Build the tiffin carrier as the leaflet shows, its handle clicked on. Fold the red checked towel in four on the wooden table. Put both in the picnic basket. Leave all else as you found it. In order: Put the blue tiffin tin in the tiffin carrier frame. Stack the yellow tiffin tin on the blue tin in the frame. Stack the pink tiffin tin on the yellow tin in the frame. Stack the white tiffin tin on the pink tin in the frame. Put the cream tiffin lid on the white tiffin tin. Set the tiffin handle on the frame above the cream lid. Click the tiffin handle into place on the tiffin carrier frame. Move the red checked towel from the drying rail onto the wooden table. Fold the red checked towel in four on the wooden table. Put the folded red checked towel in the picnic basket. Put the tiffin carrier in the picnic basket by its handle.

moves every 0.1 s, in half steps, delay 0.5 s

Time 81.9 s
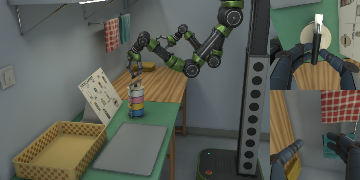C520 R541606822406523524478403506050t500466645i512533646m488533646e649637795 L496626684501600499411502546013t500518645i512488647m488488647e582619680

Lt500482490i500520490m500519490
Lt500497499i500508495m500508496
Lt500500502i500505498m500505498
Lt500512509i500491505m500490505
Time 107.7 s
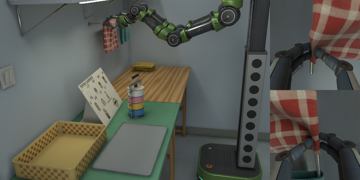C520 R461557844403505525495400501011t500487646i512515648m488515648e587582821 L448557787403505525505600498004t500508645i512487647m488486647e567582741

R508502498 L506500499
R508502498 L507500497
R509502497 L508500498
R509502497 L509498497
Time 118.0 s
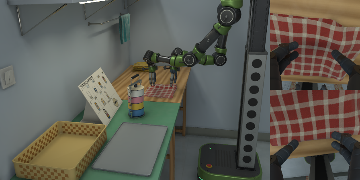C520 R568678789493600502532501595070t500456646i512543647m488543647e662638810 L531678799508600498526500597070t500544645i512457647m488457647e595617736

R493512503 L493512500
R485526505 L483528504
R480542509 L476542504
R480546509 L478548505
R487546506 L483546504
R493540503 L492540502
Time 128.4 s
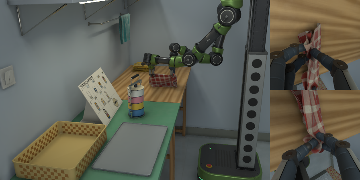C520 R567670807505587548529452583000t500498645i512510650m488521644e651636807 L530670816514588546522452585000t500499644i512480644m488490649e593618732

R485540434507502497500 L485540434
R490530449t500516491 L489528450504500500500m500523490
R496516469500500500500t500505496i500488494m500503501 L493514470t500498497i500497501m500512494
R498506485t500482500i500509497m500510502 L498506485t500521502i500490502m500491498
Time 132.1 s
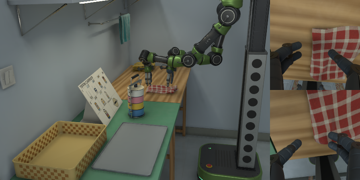C520 R559673775492600502532500595056t500462646i512536647m488536646e652636807 L522673785508600498525500597056t500537646i512464647m488464646e591617731

R503448499e497446501 L502446501e497446501
R503448499e497446501 L502448501e497446501
R503448499e497448501 L502448501e497446501
R503450499e497448501 L503450499e497446501
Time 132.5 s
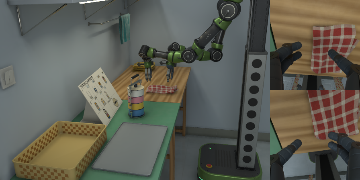C520 R559662775492600502532500595056t500462646i512536647m488536646e652626807 L522662785508600498524500597056t500537646i512464647m488464646e591607731

R503448499e496448500 L503448499e497446501
R503450499e497448501 L503450499e497446501
R503448499e496448500 L503448499e497446501
R502454501e497448501 L503454499e497446501
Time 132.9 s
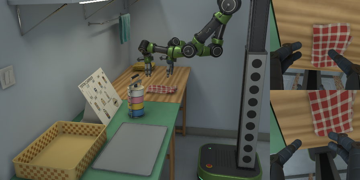C520 R559653775492600502532500595056t500462646i512536647m488536646e652617807 L522653785508600498524500597056t500537646i512464647m488464646e591598731

R502466501e499452502 L503464499e497450501
hold
R503494499
hold
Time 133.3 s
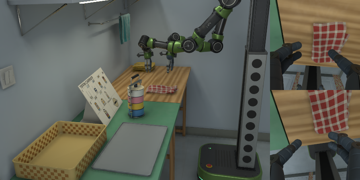C520 R559645775492600502532500595056t500462646i512536647m488536646e652608807 L522645785508600498525500597056t500537646i512464647m488464646e591589731

hold
hold
hold
R500498512503496502500 L496500502499506509500
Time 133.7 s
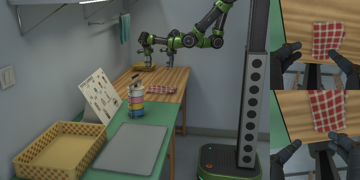C520 R559641775492600502532500595056t500462646i512536647m488536646e653602807 L522641785508600498525500597056t500537646i512464647m488464646e591583731

R493502529508494505500t500505499i500496499m500497500 L488504504498514518500t500495499i500504499m500504499
R486510562517486511500t500503500i500497500 L472510506496530533500t500497500i500503500m500503500
R480518594526480515500t500506499i500495499m500496500 L460514510494544546500t500494499i500505500m500504500
R477524621534470517500t500501500i500500501m500500501 L453516517492558557500t500499500i500500501m500500501
R477526635539466518500m500500501 L452514524492566561500t500501500m500500501
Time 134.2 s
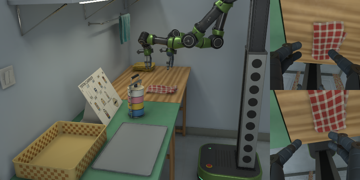C520 R559641775492600502532500595056t500462646i512536647m488536646e653602807 L522640785508600498525500597056t500537646i512464647m488464646e591583731

R484526644541460514500i500501500 L455508530489572562500i500499500
R490524648542456513500 L460504536487576561500
R499524646542452508500 L469498544486578560500
R506524642542450505500 L479496551482578557500
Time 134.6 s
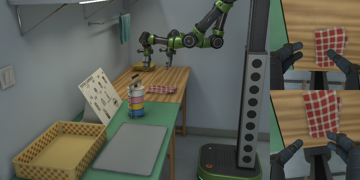C520 R557643787485598512524492597048t500467645i512532646m488533646e653603809 L516642786488599496541509591048t500532645i512468647m488467646e593584732

R515524636539448502500 L490494556482580555500
R522524628537448498500 L500494559481580552500
R532526620533446493500 L512494562480582549500
R540528611528444490500 L523496564477582547500
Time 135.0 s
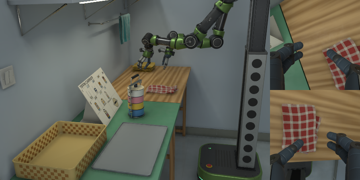C520 R553647812472592529502470595049t500467645i512533646m488533647e655603812 L508644792453588503567534566050t500534645i512467647m488467647e597586734

R550530601523444486500 L534500565475584546500
R558530592520444484500 L543504563475584543500
R567532581515444481500 L553508562473584542500
R575536572510444478500 L561512560471584538500
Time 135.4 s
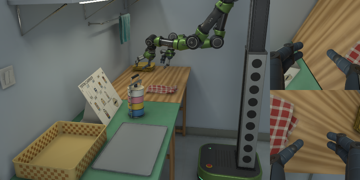C520 R555651835461584538475450583049t500467645i512533646m488533647e658603814 L505643802433571522574562526050t500534645i512467647m488467647e601588735

R584536561505444474500 L570518557469586537500
R590536553500446474500 L576520551467586536500
R593534543495450475500 L583528544467586533500
R589530531493454477500 L588532537465584532500
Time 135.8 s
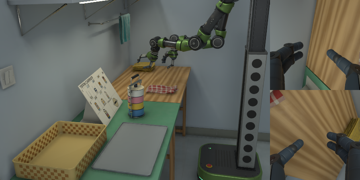C520 R564657853455582535446444563049t500467645i512533646m488533647e661604815 L511643814433557547557581482050t500534645i512467647m488467647e606590736

R574522519493464481500 L590536529465584532500
R553514510494476487500 L593540522463584531500
R528506504495488492500 L592542512462584530500
L592544504460584529500
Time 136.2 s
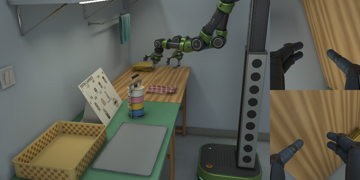C520 R578663863457588522422452539049t500467645i512533646m488533647e664604816 L523646824450555567520583447050t500534645i512467647m488467647e611592737

L590548493458584528500
L588550485457584527500
L585548478457584527500
L582548472456582529500
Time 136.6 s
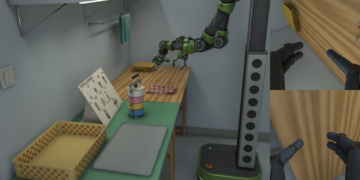C520 R590668867463592510411462524049t500467645i512533646m488533647e666604816 L539653830475563574474569432050t500534645i512467647m488467647e616594737

L575546465454582527500
L568542460454582527500
L560540455452580526500
L555536452452578526500
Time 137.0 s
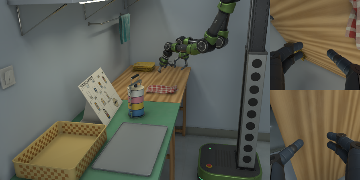C520 R591668867464593509410463524049t500467645i512533646m488533647e665604816 L554662829498578563432545442050t500534645i512467647m488467647e620596736

R502498497 L546530451452574526500
L537524453456568524500
L525516464467552519500
L516510475477536514500
